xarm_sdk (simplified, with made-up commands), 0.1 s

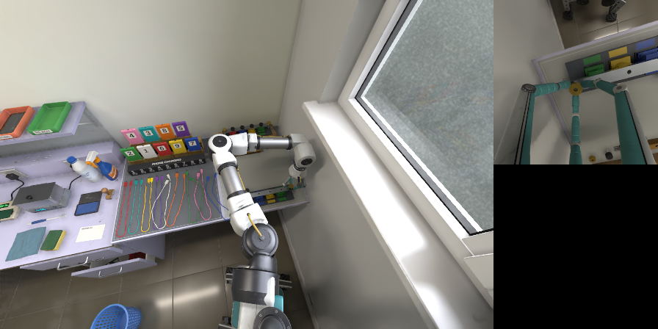R -117 -580 69, 0 0 -100, 89 -47 0, 25, tips 0 -19 200, 16 9 199, -17 9 199. Base. Head -84 56. Camera 77 -82 999, 6 -55 -83, -99 -11 0
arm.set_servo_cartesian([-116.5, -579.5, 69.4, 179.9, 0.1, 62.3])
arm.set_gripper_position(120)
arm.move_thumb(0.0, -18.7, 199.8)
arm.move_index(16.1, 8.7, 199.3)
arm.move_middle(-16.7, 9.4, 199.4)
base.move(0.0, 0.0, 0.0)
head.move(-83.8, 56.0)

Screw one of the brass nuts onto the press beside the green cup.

arm.set_servo_cartesian([-116.8, -579.8, 69.3, 180.0, 0.1, 24.3])
arm.set_gripper_position(35)
arm.move_thumb(0.0, -7.7, 195.8)
arm.move_index(2.1, 0.7, 194.3)
arm.move_middle(-1.7, 1.4, 194.4)
head.move(-83.7, 56.0)
